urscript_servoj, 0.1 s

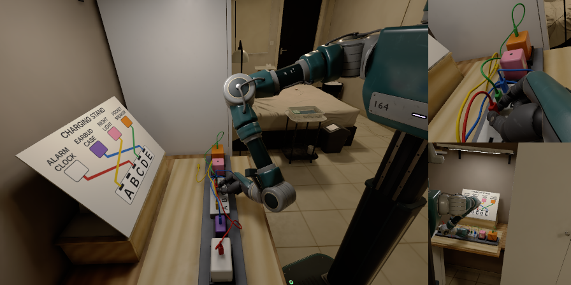R joints 77 17 -137 100 -133 111 54, 474 -204 76, 76 -35 -55, -37 -93 8, 0, tips 23 46 121, 14 68 128, 7 45 63, -10 43 56, -22 42 51. Torso joints 844. Base. Camera 629 282 556, -25 -84 -49, -95 31 -5
servoj([1.3420, 0.3052, -2.3858, 1.7398, -2.3260, 1.9316, 0.9355])
rq_move(255)
set_thumb([0.023, 0.046, 0.121])
set_index([0.014, 0.068, 0.128])
set_middle([0.007, 0.045, 0.063])
set_ring([-0.010, 0.043, 0.056])
set_little([-0.022, 0.042, 0.051])
set_torso([0.844])
set_base([0.000, 0.000, 0.0000])

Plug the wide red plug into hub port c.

servoj([1.3459, 0.3143, -2.3866, 1.7468, -2.3286, 1.9174, 0.9324])
set_thumb([0.022, 0.049, 0.120])
set_index([0.015, 0.061, 0.126])
set_ring([-0.011, 0.043, 0.056])
set_little([-0.021, 0.042, 0.051])
set_base([0.000, 0.000, 0.0001])
